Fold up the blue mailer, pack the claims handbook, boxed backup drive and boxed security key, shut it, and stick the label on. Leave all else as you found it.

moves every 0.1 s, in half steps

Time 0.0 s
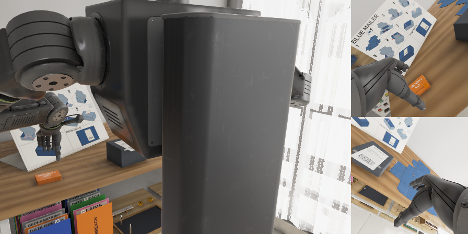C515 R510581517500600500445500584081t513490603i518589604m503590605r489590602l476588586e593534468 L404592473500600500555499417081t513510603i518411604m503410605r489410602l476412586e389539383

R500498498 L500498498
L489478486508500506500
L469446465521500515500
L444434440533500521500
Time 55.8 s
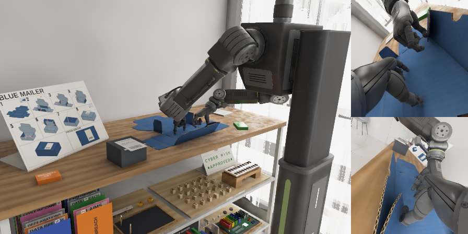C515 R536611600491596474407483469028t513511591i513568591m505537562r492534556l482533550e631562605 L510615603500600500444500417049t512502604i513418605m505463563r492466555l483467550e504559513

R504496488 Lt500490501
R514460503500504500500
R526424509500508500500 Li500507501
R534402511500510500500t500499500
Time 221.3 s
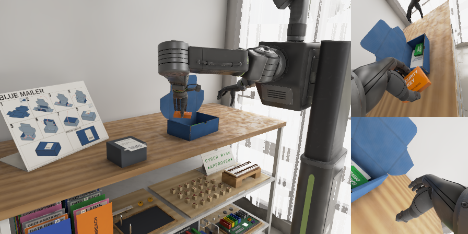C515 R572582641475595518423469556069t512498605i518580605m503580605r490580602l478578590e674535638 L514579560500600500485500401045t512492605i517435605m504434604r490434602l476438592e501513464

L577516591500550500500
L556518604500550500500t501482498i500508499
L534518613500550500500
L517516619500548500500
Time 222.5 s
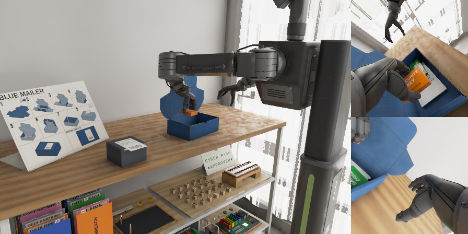C515 R572582641475595518423469556069t512498605i518580605m503580605r490580602l478578590e674534638 L521587599500600500431500427045t512492605i517434605m504434604r490434602l476438592e499523512

hold
hold
hold
L498498498
hold
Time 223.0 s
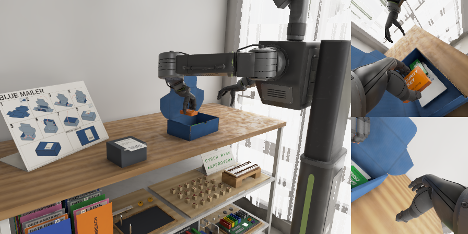C515 R572582641475595518423469556069t512498605i518580605m503580605r490580602l478578590e674534638 L521587599500600500431500427045t514492605i517434605m504434604r490434602l476438592e499523512

hold
hold
L502528498e504512510
L502556496t499483498i500509499m500505499r500502500e505526514
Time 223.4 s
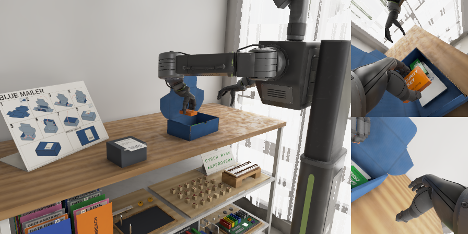C515 R572582641475595518423469556069t512498605i518580605m503580605r490580602l478578590e674534638 L520588599500600500431500427045t514492605i517434605m504434604r490434602l476438592e499524513

L502578496
L502584498
L502580498
L502574498500500502500
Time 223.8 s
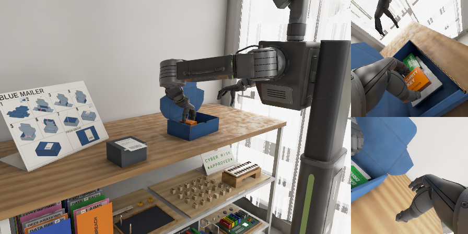C515 R572582641475595518423469556069t512498605i518580605m503580605r490580602l478578590e674534638 L521602599501600500431500427045t513492605i517434605m504434605r490434602l476438592e501531515

L500558496
L500540496
L502520496
hold
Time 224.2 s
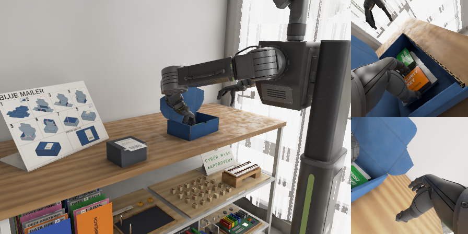C515 R572582641475595518423469556069t512498605i518580605m503580605r490580602l478578590e674534638 L521610599500600500431500428045t513492605i517434605m504434605r490434602l476438592e502536516

hold
L500500498
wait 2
Lt500487499i500507499m500504499
L502494498t500496500i500502500m500501500r500501500
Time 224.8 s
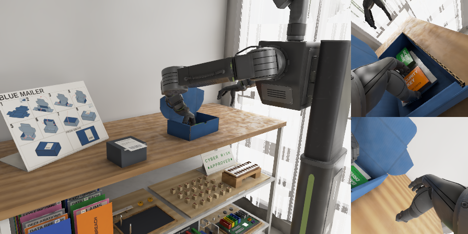C515 R572582641475595518423469556069t512498605i518580605m503580605r490580602l478578590e674534638 L521611599500600500431500427046t513492605i517434605m504434605r490434602l476438592e502537516

L502478498t500501500i500499500m500499500r500499500l500499500e496482502
L500458498t500501500m500499500r500498500l500498500e494474502
L500432498500500498500t500501500i500498500m500498500r500497500l500497500e490460496
L502414498t500502500i500497500m500497500r500497500l500497500e488452490
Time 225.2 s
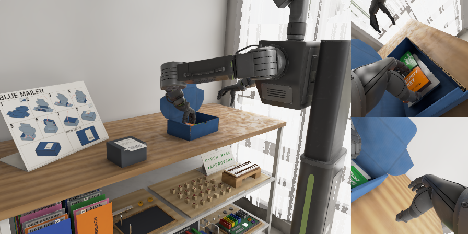C515 R572582641475595518423469556069t512498605i518580605m503580605r490580602l478578590e674534638 L521603599500600500431500427050t513494605i517432605m504432605r490432602l476436592e501532515

L500402498t500505500i500493500m500494500r500493500l500493500e488448490
L500400498i500492500m500493500r500492500l501490500e490450492
L500420498t500502500l501491500e494462494
L500448498e496474494
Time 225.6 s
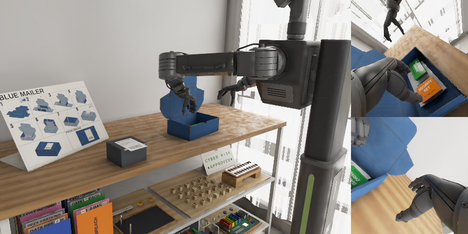C515 R572582641475595518423469556069t512498605i518580605m503580605r490580602l478578590e674534638 L521588599500600500431500427061t513498605i517424605m504425605r490424602l477425592e499523513

L502474498m500498501l500497499
hold
hold
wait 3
Lt500503500i500496500m500498500r500499500
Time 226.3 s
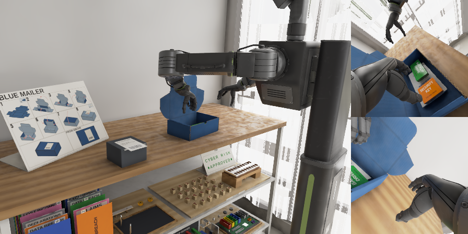C515 R572582641475595518423469556069t512498605i518580605m503580605r490580602l478578590e674534638 L521585599501600500431500427062t513498605i517424605m504424606r490424602l477424591e499522513

L500498498t500507500i500492500m500494500r500495500l500496499
Lt500511499i500491500m500489500r500491500l500494497
Lt500510499i500491499m500489500r500489500l500491496
Lr500491500l499491495
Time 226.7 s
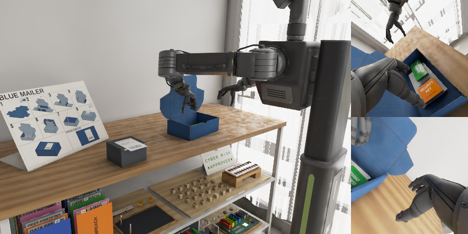C515 R572582641475595518423469556069t512498605i518580605m503580605r490580602l478578590e674534638 L521585599501600500431500428081t513508604i517414605m504414606r490415603l477419589e499522513

hold
hold
hold
R494456498500484506500i500501500m500501500r500501500l499504498 L519464475510492494500
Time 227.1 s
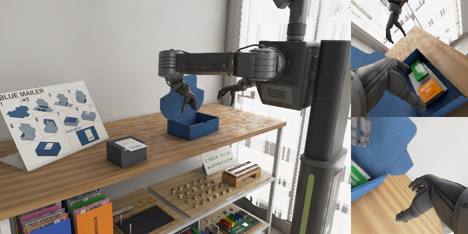C515 R572582641475595518423469556069t512498605i518580605m503580605r490580602l478578590e674534638 L521585599501600500431500428081t513510603i517411604m504411606r490410603l477415587e499522513

R486414497500470512500t500499500i500502500m500502500r500502500l499505498 L536428451520482489500t500499500r500501500l500498499
R474382495501458516500 L551404426529474483500
R464376491501456518500t500498500i500502500m500503500r500502500l499504498e512470500 L551400418531472479500i500501500m500501499e491462372
R454380492499454518500e492464508 L527396435531472479500
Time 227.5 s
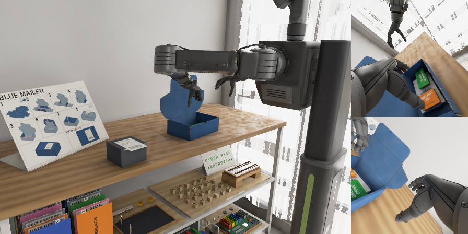C515 R568566640465593512416463539073t512497605i518582605m503582605r489582602l477582589e678528637 L528572590507599514442516420081t513509603i517412605m504411606r490411603l477413586e496516495

R444386496499454518500t500498500i500502500m500502500r500502500l500502499 L491394464529474477500r500501500
R434392495499454518500 L450402502529474479500
R424400495499456520500t500498500i500502500m500502500r500502500l499504498 L423416533529474479500t500499500m500501500
R410412491499456520500 L404432554531472479500l500501500
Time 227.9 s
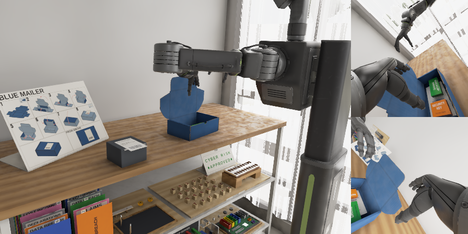C515 R557547639454589500412455515077t512495605i518585605m503584605r489584602l477584588e672523640 L523555588515593533458536417081t513509603i517416606m504412605r490412603l477413586e497515482

R400430490499454520500t500498500i500501500m500502500r500502500l500502499 L397446566531472479500t500499501i501498500
R390466486499454518500i500501500l500502499 L395460572531470479500e497540534
R390500488499456518500t500499500m500502500r500502500 L399472570529472481500i500498499r500501500e498546542
R408534488499462518500 L426484553523478487500e499534538
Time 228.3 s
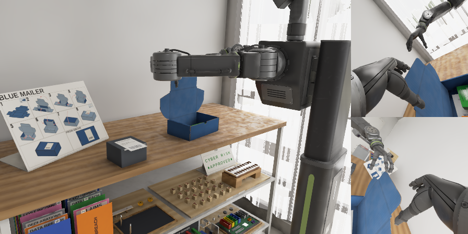C515 R538539638447584486416446492081t512493604i518587605m503586605r489586602l477585587e654525644 L505547601520584551477554419081t513508604i518414605m504413605r490412603l477414586e496521487

R434552491499468516500 L459494528
R466544493500480510500 L486498509
R488524494500490506500
hold
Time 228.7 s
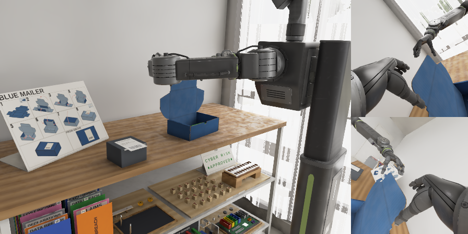C515 R529546637444580478422440480081t512492604i518586605m503587605r489587602l477586587e644535644 L500546605519580556483559421081t513508604i517414605m504413605r490413603l477414586e496524489

hold
hold
hold
hold
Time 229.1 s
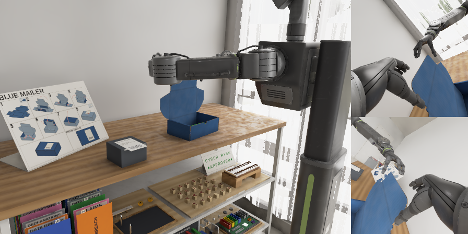C515 R529546637444580478423440480081t512492604i518586605m503587605r489587602l477586587e644535643 L500546605519580557483559421081t513508604i517414605m504413605r490413603l477414586e496524489

R502498498 L502498500
hold
L504498500
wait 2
L502498498
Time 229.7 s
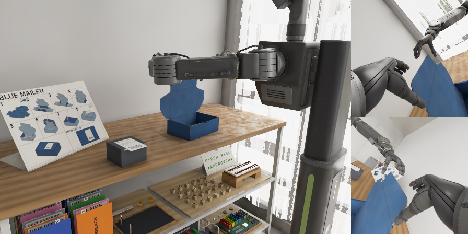C515 R529546637444580478423440480081t512492604i518586605m503587605r489587602l477586587e644535643 L500546606519580557483559421081t513508604i517414605m504413605r490413603l477414586e496524490

hold
Le502514500
Le504532502
Le506546506
Le508556508
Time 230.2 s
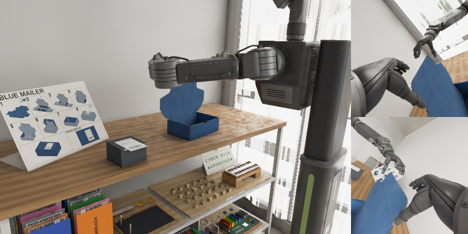C515 R529546637444580478423440480081t512492604i518586605m503587605r489587602l477586587e644535643 L500546606519580557483559421081t513508604i517414605m504413605r490413603l477414586e497527490

Le510558510
Le512558512
hold
hold
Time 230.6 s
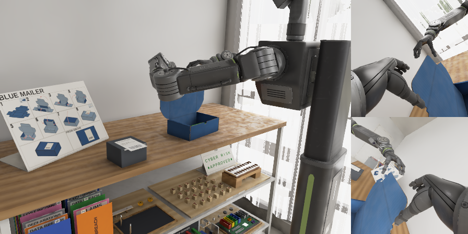C515 R529546637444580478423440480081t512492604i518586605m503587605r489587602l477586587e644535643 L500546606519580556483559421081t513508604i517414605m504413605r490413603l477414586e498536491

L502498498502500500500
hold
hold
hold
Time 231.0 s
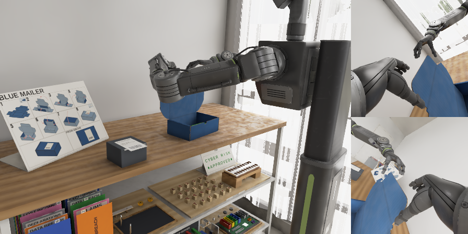C515 R529546637444580478423440480081t512492604i518586605m503587605r489587602l477586587e644535643 L500546606519580557483560422081t513508604i517414605m504413605r490413603l477414586e498537491

R502526498 L502524498
R502552498502500498500 L500552500
R502572498 L500572500
R500572498502496500500 L500572500498502500500
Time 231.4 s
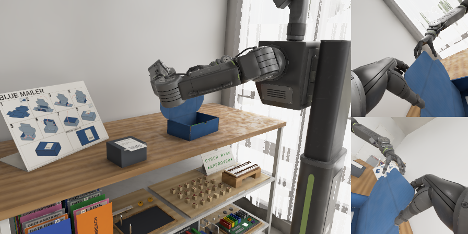C515 R529555637444580478422441479081t512492604i518586605m503587605r489587602l477586587e644538643 L500555606519580557483560422081t513508604i517414605m504413605r490413603l477414586e499541491

R502550496502482500500 L504550498500516502500
R502526494502468502500 L508524496500532502500
R504506492502456502500 L510506496502544502500
R504500490504452504500 L510500496504548504500
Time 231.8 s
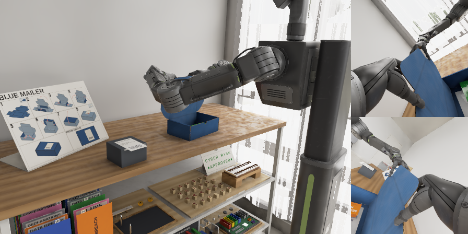C515 R529560636449580469428440464081t513492604i518586605m503587605r489587602l477586587e640545640 L501560605529580553468560426081t513508604i517414605m504413605r490413603l477414586e502547495

R511498484508454506500e450502494 L516500491506546508500
R517500479514458511500 L523500485507544514500t499500500
R521502473522460511500t499500500 L527502481509540522500
R523504471530464511500 L529504479509536528500
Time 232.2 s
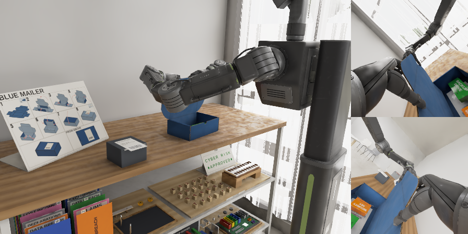C515 R532560632453581463443441442081t515491604i517586605m503587605r489587602l477586587e634545639 L505560603534580548445559441081t515509604i517413605m504413605r490413603l477414586e503548501

R521506471534468509500 L529506481507532534500
R517510473538472507500t497501500 L529508483505528538500t496498500
R513510474540478506500t495501500i502500500 L525510487502522540500t494498500i502500500
R511510478538484505500t493502500 L520510491503516538500t491497500
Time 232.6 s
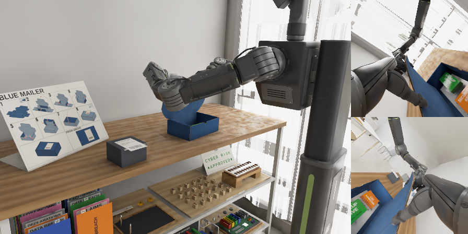C515 R535562628454585474456453423081t518491604i515587605m503587605r489587602l477586587e634544640 L509562600524585547426547452081t518509604i516413604m504413605r490413603l477414586e502547502

R507508486528490503500t494506501i502497501m500499500 L512506494501508528500t490497500i503501501
Rt495511503i502494502m500497501 Lt490497500i503501501
Rt496509502i502495501m500498500 L504500500t490497500i503501501
Rt496505501i502497501 L502500500500502504500t490497500i503501500
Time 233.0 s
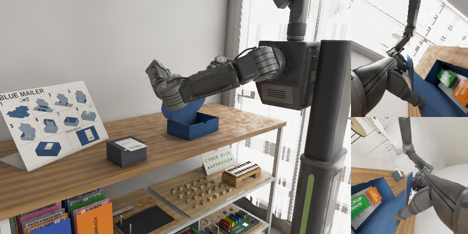C515 R536562627454587480459460418075t517497605i515585605m503585606r489587602l477586587e634543640 L509562600518587547421541454081t515508604i517414605m504413605r490413603l477414586e502546501

Rt496500500i502499501 Lt490498500i504501500
Rt496499500m500501500
Rt496498499i502500500 Lt491498499
Lt491498499
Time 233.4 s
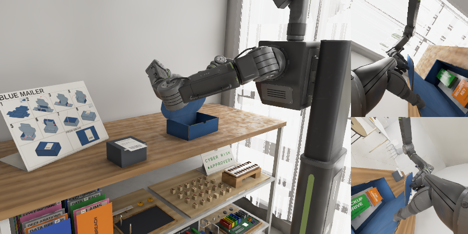C515 R536562627454587481459460418076t517496605i516584606m503585605r489587602l477586587e634543640 L509563600517587547421541454081t513508604i517414605m504413605r490413603l477414586e502546501

Rt495498499m500501500
R500504496512500500500 L506502500499502514500
R500510492528500503500t495497500 L510508500501502530500i504502501e492482496
R500514490540502504500e512480508 L514512503500500542500i503503501
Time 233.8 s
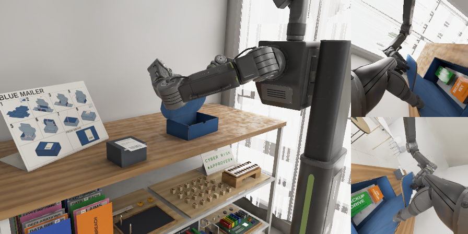C515 R535563627454588489459467415077t517495605i516583606m503586605r489587602l477586587e635542641 L510563600509588547418533454081t511508604i518415605m504413605r490413603l477414586e501545500

R498518492546506506500e514478509 L512514504500498548500t493498499i503504501
R494516496546510506500 L508514508500492548500t494497499
R488516500546514506500 L502514512502488548500t495496500i502502501
R486512501540514504500 L497510514502486540500i501502500
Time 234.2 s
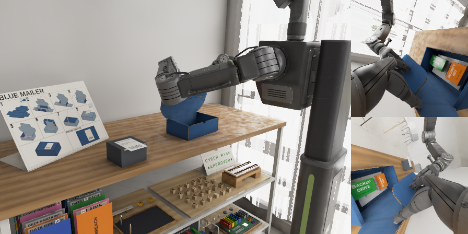C515 R534566627451586515454489412078t514494605i516583606m503586605r489587602l477586587e637538642 L510566601482586547414509449077t508505603i520417606m504413605r490413603l477414586e500541498

R486510503532514503500i502503499 L494508512503488532500t498497500i500502500
R490506504522510503500t499501500i501502499 L496504508501492520500t500499500i499502500
Rt500498500i501504499 L498502504t504503501
Ri501505498m502499500 L500500502t506505501i498502501m500501501
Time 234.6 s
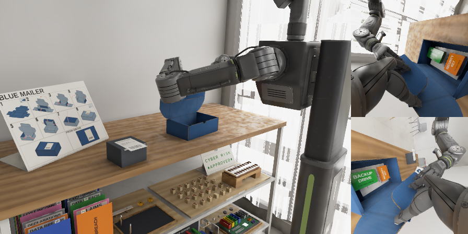C515 R533566628451583528449499414080t513493604i517584606m502587605r489587602l477586587e637537643 L509567603470583547416500445077t508505604i519419606m503413605r490413603l477414586e499539499

Ri501506498
Rm502499501
Ri500503499
R504498504506500496500t500502501i500500499m501498501r500498500l500499501 L496498496498502506500t501498501i500497500m500499500r500502499l500502501
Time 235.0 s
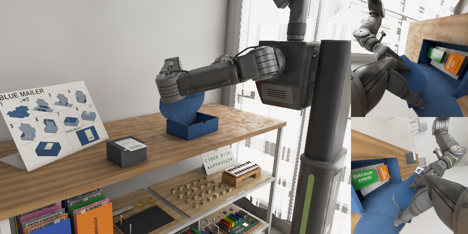C515 R533567628451582528449499414081t513492604i518586605m503588605r489587602l477586587e637537643 L509567603470583547416500446078t512507604i517420607m503413606r490413603l477414586e499539499

R509492514518500491500t500508502i500499501m500497501 L484490491491504520500t500493502i500498500m500501500
R515486525529498485500t500514502i500496501m500495500r500497500l500498501 L474484487487512530500t500488502i500501500m500503500r500502500l500502502
R517484531529488487500t500519503i500493502m500493501 L468482487489520528500t500482502i500507501m500505500
R517488533522476491500t500519501i500491502m500492500 L468486487493530520500t501480501i500509501m500505500
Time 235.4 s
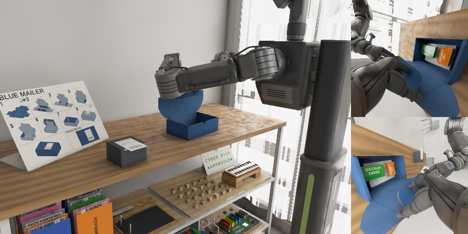C515 R535564632455581538453515413063t513507607i517583606m503583606r489584602l477584588e636533643 L504564601462581545413485453061t513493607i517422607m503417606r490415602l476416588e498536500

R515494533512464494500t500515500i500491502 L466492487496538512500t501485500i500508501m500504500
R511498532504458498500m500496500 L466498489498544504500t500515498i500492498m500499500
R511502532496456500500t500480498i501505498m500504500 L468502489500544496500
R509506530488460502500i501504498 L470506491503542486500i500488497
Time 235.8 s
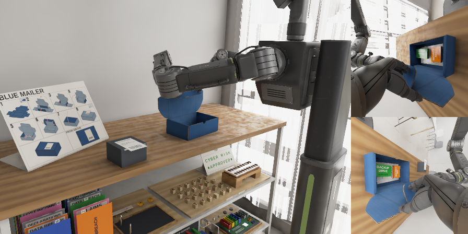C515 R537564638448581527476517404060t513509607i517582606m503581606r489584602l477583588e636533643 L498564599473580553404483477071t513501606i517417606m503417606r490416602l477416588e498535501

R509508528478466503500i501506497 L474508491503534478500i500496499e503500524
R507512520468478505500t500492498i501503498 L480510493505522468500i501500500e501494522
R506514512460492504500 L488512494505506462500i500502501e499494514
R502516504460508502500i501500500 L496512498504492460500i500503501e502504508
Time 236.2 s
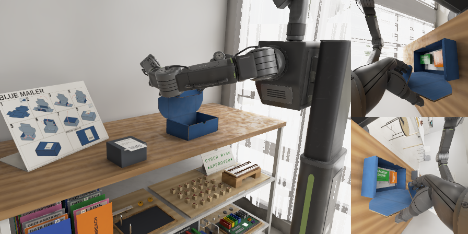C515 R538566641443582504488497401077t513496605i518587604m503585605r489584602l477583588e633536642 L496566599496582557401503488077t513505605i518414605m503416606r490416602l477416588e499535504

R498514498464522497500m501499500 L502512500497478466500e502508500
R498510494472534491500i500498501 L506510502491468472500m500499500
R500506488480542487500i500498501m501498500e524496505 L510506498489460480500t501494501i500504501m500501500r500505500l500504502
R505506482487544485500i500497501m500498500e532492507 L516504497487456485500t502487502i500506501m500503500
